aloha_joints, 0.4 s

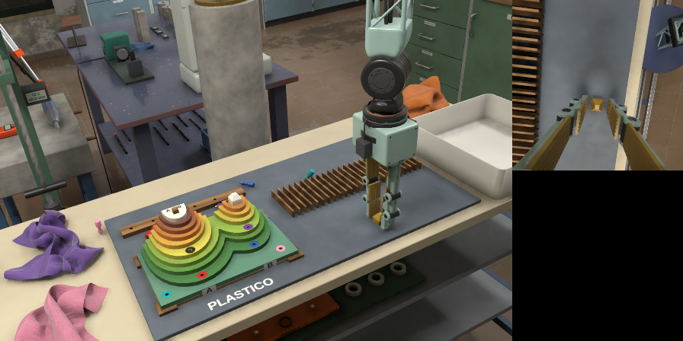R joints -17 48 131 1 0 130, 565 165 37, 0 0 -100, -91 40 0, 42. Torso joints 240. Camera 116 1029 751, 59 -62 -52, -75 -65 -9
[-0.298, 0.845, 2.294, 0.024, 0.008, 2.261, 0.24, 0.240]

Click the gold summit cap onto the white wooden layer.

[-0.298, 0.846, 2.295, 0.024, 0.004, 2.261, 0.07, 0.240]
